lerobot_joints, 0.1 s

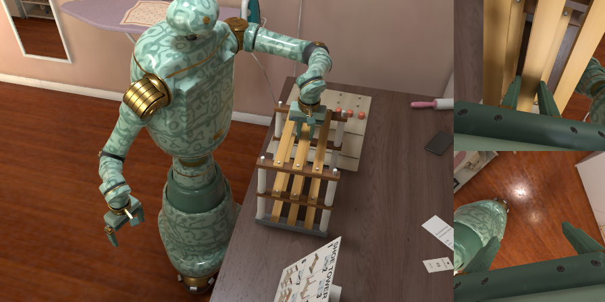R joints -24 11 56 133 141 165 74, 139 -479 120, 0 0 -100, 0 -100 0, 110. L joints 91 18 -73 92 134 -133 52, 478 56 323, 0 0 -100, -94 -35 0, 29. Torso joints 352. Base. Camera 942 -946 1305, -45 56 -70, 80 60 -3
{"right_j1.pos": -24.1, "right_j2.pos": 11.4, "right_j3.pos": 55.7, "right_j4.pos": 133.1, "right_j5.pos": 140.6, "right_j6.pos": 164.8, "right_j7.pos": 73.7, "right_grip.pos": 100, "left_j1.pos": 90.5, "left_j2.pos": 18.0, "left_j3.pos": -73.3, "left_j4.pos": 91.6, "left_j5.pos": 133.6, "left_j6.pos": -133.0, "left_j7.pos": 51.7, "left_grip.pos": 26, "t1.pos": 351.8, "forward.pos": 0.0, "left.pos": 0.0, "turn_left.pos": 0.0}

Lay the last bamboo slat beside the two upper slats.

{"right_j1.pos": -24.1, "right_j2.pos": 11.4, "right_j3.pos": 55.7, "right_j4.pos": 133.1, "right_j5.pos": 140.6, "right_j6.pos": 164.8, "right_j7.pos": 73.7, "right_grip.pos": 100, "left_j1.pos": 90.5, "left_j2.pos": 18.0, "left_j3.pos": -73.3, "left_j4.pos": 91.4, "left_j5.pos": 133.5, "left_j6.pos": -133.0, "left_j7.pos": 51.7, "left_grip.pos": 40, "t1.pos": 351.7, "forward.pos": 0.0, "left.pos": 0.1, "turn_left.pos": 0.0}
